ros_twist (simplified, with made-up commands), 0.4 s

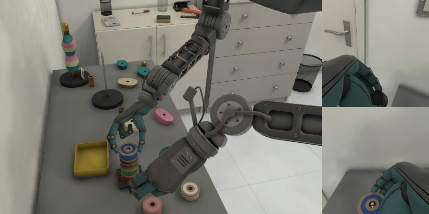R 413 42 122, 16 63 -76, 97 -25 0, 47, tips 15 16 124, 24 79 125, 6 78 125, -10 42 56. L 427 262 237, 38 -46 -81, -78 -63 -1, 24, tips 16 -26 124, 24 -65 125, 7 -66 125, -11 -43 56. Base. Camera 517 650 702, -26 -77 -58, -95 31 0

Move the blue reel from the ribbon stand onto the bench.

right_twist: {linear: {x: -0.066, y: 0.005, z: 0.083}, angular: {x: 0.00, y: 0.02, z: -0.03}}
right_gripper: {position: 0.032}
right_thumb: {thumb_x: 0.000, thumb_y: 0.000, thumb_z: 0.000}
right_index: {index_x: 0.000, index_y: 0.000, index_z: 0.000}
right_middle: {middle_x: 0.000, middle_y: 0.000, middle_z: 0.000}
right_ring: {ring_x: 0.000, ring_y: 0.000, ring_z: 0.000}
left_twist: {linear: {x: 0.000, y: 0.000, z: 0.000}, angular: {x: 0.00, y: 0.00, z: 0.00}}
left_gripper: {position: 0.010}
left_thumb: {thumb_x: 0.000, thumb_y: 0.000, thumb_z: 0.000}
left_index: {index_x: 0.000, index_y: 0.000, index_z: 0.000}
left_middle: {middle_x: 0.000, middle_y: 0.000, middle_z: 0.000}
left_ring: {ring_x: 0.000, ring_y: 0.000, ring_z: 0.000}
cmd_vel: {linear: {x: 0.000, y: 0.000}, angular: {z: 0.000}}
